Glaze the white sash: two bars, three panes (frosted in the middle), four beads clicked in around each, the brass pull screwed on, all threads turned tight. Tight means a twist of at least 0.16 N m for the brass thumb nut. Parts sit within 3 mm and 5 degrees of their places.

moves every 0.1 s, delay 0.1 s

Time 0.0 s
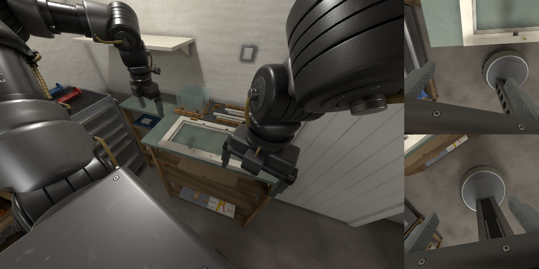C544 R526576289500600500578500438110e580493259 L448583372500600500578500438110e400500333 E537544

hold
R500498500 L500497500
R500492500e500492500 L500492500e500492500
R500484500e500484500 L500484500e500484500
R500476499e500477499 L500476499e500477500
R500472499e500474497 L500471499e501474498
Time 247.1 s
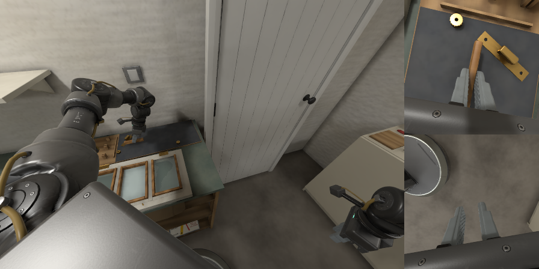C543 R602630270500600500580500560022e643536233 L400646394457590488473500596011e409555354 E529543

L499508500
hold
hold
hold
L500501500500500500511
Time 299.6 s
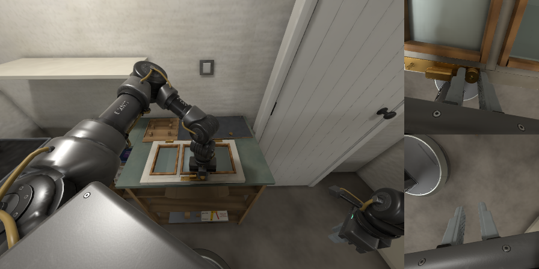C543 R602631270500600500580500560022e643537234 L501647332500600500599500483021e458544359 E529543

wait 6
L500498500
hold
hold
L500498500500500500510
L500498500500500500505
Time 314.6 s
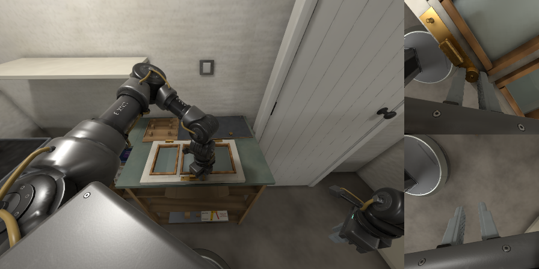C543 R602631270500600500580500560022e643537233 L501647332500600500574500568020e457546359 E529543

L500500500500523500500
L500500500500510500500
L500500500500503500500
hold
hold
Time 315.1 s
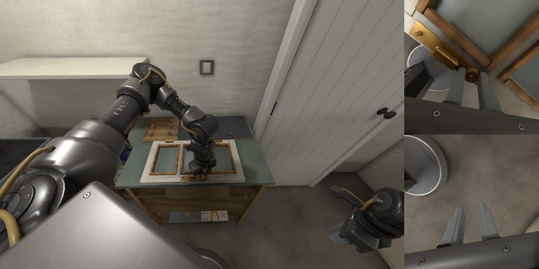C543 R602631270500600500580500560022e643537233 L501647332500600500588500547021e457545359 E529543

L500500500500501500510
L500500500500501500505
hold
hold
L501493502
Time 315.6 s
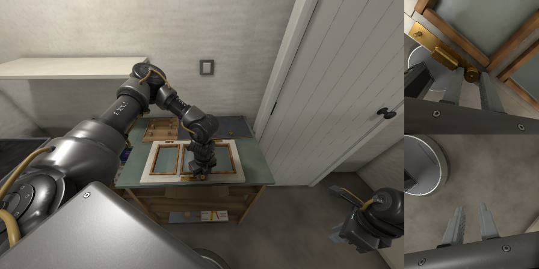C543 R602631270500600500580500560022e643537233 L501647332500600500588500547026e457545359 E529543

L504481505
L508475510
L513479515e503481497
L513488515
L508495509
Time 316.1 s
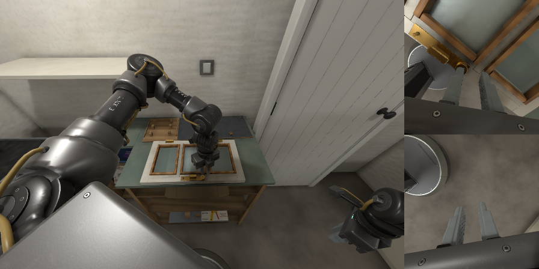C543 R603631270500600500580500560022e644537234 L505639336500600500588500547026e456539359 E529543

hold
hold
hold
B500500499
L500500500 B500500490
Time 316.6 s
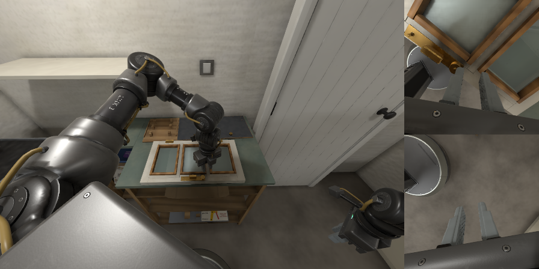C543 R603631270500600500580500560022e644537234 L506638338500600500589500547026e457538358 E529543

B500500477
R501500499 B500500468
B500500474
L501499499 B503500487
B514500494
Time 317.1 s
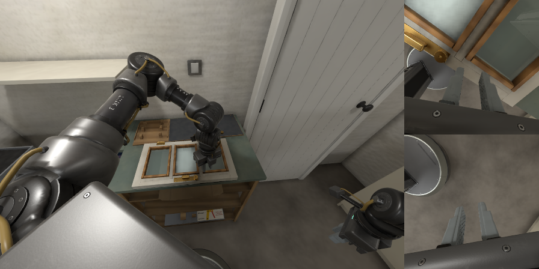C543 R602631270500600500580500560022e643537234 L506638338500600500589500547026e456538358 E529543

B530500491
R500501505 B543499485
B546499484
L504502502 B541500486
B526500492
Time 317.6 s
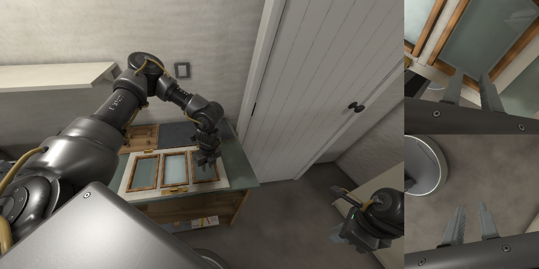C543 R602632270500600500580500560022e642537232 L505639337500600499588500547026e456538356 E529543

hold
hold
hold
hold
hold
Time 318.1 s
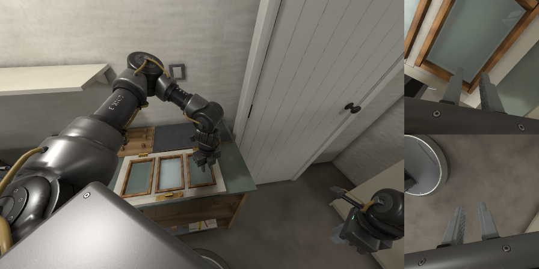C543 R603630271501600501580499560022e645537236 L506637338501600501589499546026e459538361 E529543

hold
hold
hold
hold
hold
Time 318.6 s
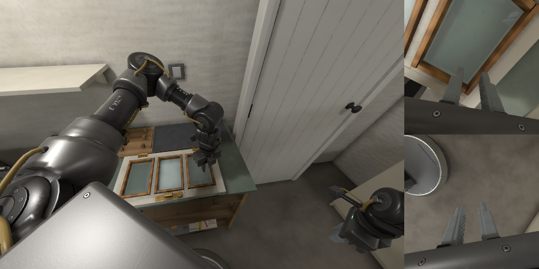C543 R603631270500600500580500560022e644537233 L506638338500600500588500547026e457538358 E529543

hold
L503502515500496500508
L503501528500491500500
L504501544500486500500
L505501554500482500500
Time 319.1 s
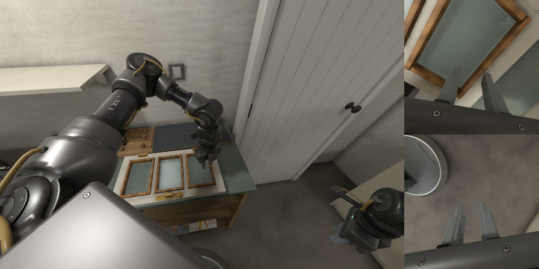C543 R603631270500600500580500560022e643537233 L507638347500600500583500556034e455539359 E529543

L507502562500480500500
L509502564500480500500
L509503564500480500500
L508502563501480500500
L507502562501480500500
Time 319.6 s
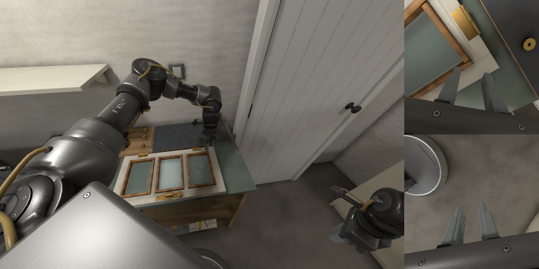C543 R603631270500600500580500560022e643537233 L511640375500600499562501578034e458542359 E529543

L507502559501481500500
L506502549501484500500
L505501536501488500500
L504500519
L502500506501498500500
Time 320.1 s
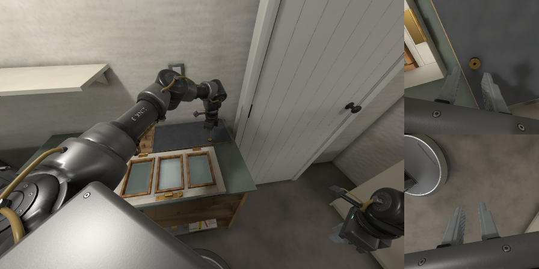C543 R602631270500600500580500560022e643537233 L515640399500600499538501592034e476550355 E529543

hold
hold
hold
L500513501
L499525500
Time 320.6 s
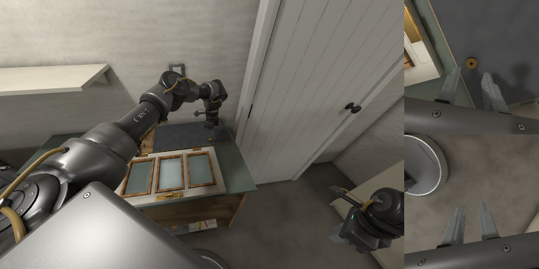C543 R603631270500600500580500560022e644537233 L515641399500600500538500592034e476550355 E529543

L499531499
L499526501
L499517500
L500506500
hold
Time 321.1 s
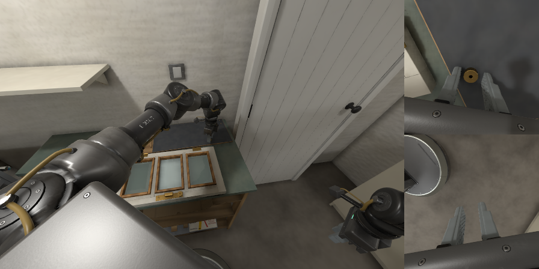C543 R603631270500600500580500560022e643537233 L514652399500600500538500592034e478559354 E529543

hold
L500500500500500500466
hold
hold
hold
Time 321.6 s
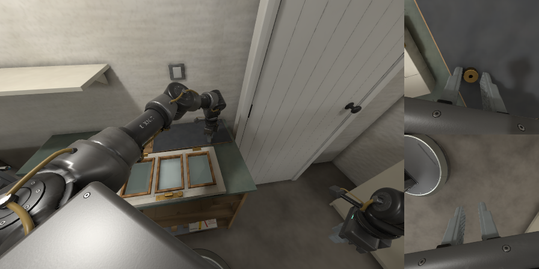C543 R603631270500600500580500560022e643537233 L515652400500600500538500592020e478559354 E529543

hold
hold
L499493497
L496481493
L490475481
L482475465
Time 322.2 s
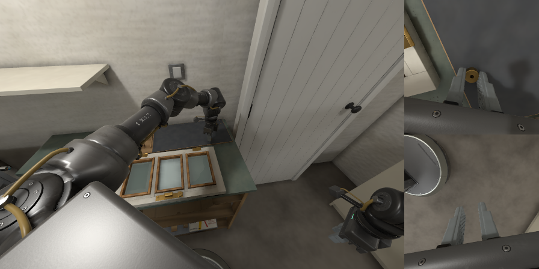C543 R602631270500600500580500560022e643537233 L513647396500600500538500592019e471553356 E529543

L475479452
L472481446
L474484447
L479487457
L486491471
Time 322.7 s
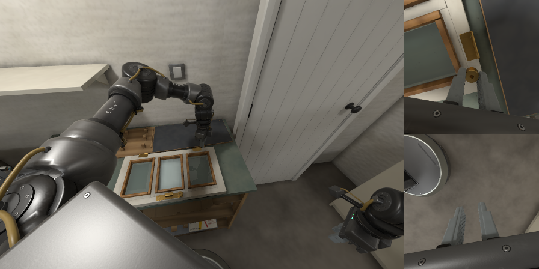C543 R603631270500600500580500560022e644537233 L502638375500600501538499592019e450545360 E529543

L493496485
hold
hold
hold
hold
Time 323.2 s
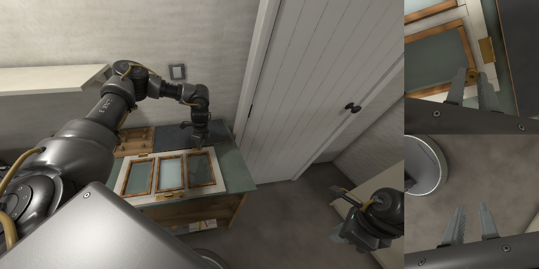C543 R603631270500600500580500560022e643537233 L499637370500600500538500592019e444543360 E529543

B500500502
B500500509
B500500522
R499500501 B500500536
L497500501 B500500549
B500500558
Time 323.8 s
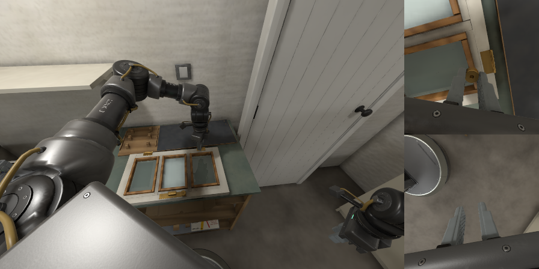C543 R602631270500600500580500560022e643537237 L499637370500600500538500592019e441543359 E529543

R498499501 B500500568
L499500500 B500500574
B500500578
B500500580
B500500579
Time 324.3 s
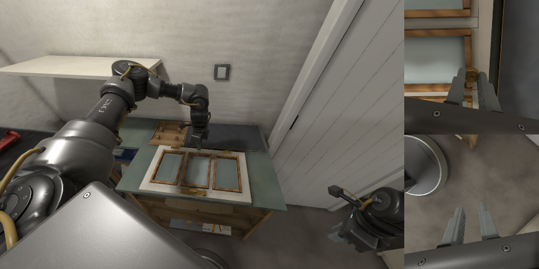C543 R602631271500600500580500560022e643537234 L498637370500600500538500592019e443543360 E529543

B500500577
B500500571
B500500563
B500500553
R501500499 B500500543
